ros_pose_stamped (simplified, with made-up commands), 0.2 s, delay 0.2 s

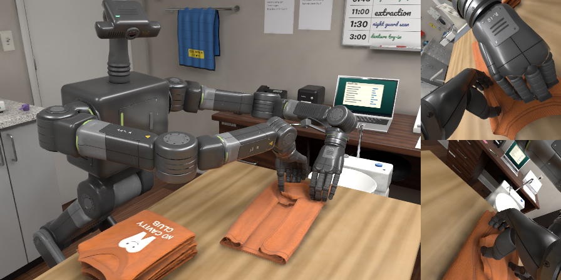R 467 236 18, 4 0 -100, -8 100 -1, 56, tips 15 11 124, 21 82 125, 4 82 125, -12 82 121, -27 85 109. L 567 244 18, -5 -1 -100, -8 100 -1, 56, tips 15 -11 125, 21 -82 125, 4 -82 125, -12 -83 121, -28 -85 109. Base. Camera 882 -752 543, -54 77 -34, 82 57 -2
right_pose: {position: {x: 0.4671, y: 0.2364, z: 0.0183}, orientation: {x: -0.038, y: 0.999, z: -0.002, w: 0.018}}
right_gripper: {position: 0.0560}
right_thumb: {thumb_x: 0.0149, thumb_y: 0.0112, thumb_z: 0.1241}
right_index: {index_x: 0.0211, index_y: 0.0821, index_z: 0.1253}
right_middle: {middle_x: 0.0043, middle_y: 0.0823, middle_z: 0.1255}
right_ring: {ring_x: -0.0121, ring_y: 0.0824, ring_z: 0.1214}
right_little: {little_x: -0.0272, little_y: 0.0851, little_z: 0.1093}
left_pose: {position: {x: 0.5668, y: 0.2436, z: 0.0178}, orientation: {x: 0.039, y: -0.999, z: 0.005, w: 0.024}}
left_gripper: {position: 0.0560}
left_thumb: {thumb_x: 0.0148, thumb_y: -0.0111, thumb_z: 0.1248}
left_index: {index_x: 0.0209, index_y: -0.0822, index_z: 0.1253}
left_middle: {middle_x: 0.0042, middle_y: -0.0819, middle_z: 0.1252}
left_ring: {ring_x: -0.0123, ring_y: -0.0828, ring_z: 0.1214}
left_little: {little_x: -0.0276, little_y: -0.0848, little_z: 0.1094}
base: {forward: 0.0000, left: 0.0000, turn_left: 0.000}

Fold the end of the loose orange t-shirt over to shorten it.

right_pose: {position: {x: 0.4674, y: 0.2318, z: 0.0150}, orientation: {x: -0.039, y: 0.999, z: 0.000, w: 0.018}}
right_gripper: {position: 0.0428}
right_thumb: {thumb_x: 0.0149, thumb_y: 0.0177, thumb_z: 0.1241}
right_index: {index_x: 0.0209, index_y: 0.0742, index_z: 0.1253}
right_middle: {middle_x: 0.0043, middle_y: 0.0743, middle_z: 0.1251}
right_ring: {ring_x: -0.0121, ring_y: 0.0742, ring_z: 0.1214}
right_little: {little_x: -0.0272, little_y: 0.0778, little_z: 0.1094}
left_pose: {position: {x: 0.5670, y: 0.2389, z: 0.0144}, orientation: {x: 0.039, y: -0.999, z: 0.002, w: 0.026}}
left_gripper: {position: 0.0431}
left_thumb: {thumb_x: 0.0148, thumb_y: -0.0168, thumb_z: 0.1246}
left_index: {index_x: 0.0209, index_y: -0.0747, index_z: 0.1253}
left_middle: {middle_x: 0.0042, middle_y: -0.0747, middle_z: 0.1250}
left_ring: {ring_x: -0.0123, ring_y: -0.0747, ring_z: 0.1214}
left_little: {little_x: -0.0275, little_y: -0.0780, little_z: 0.1095}
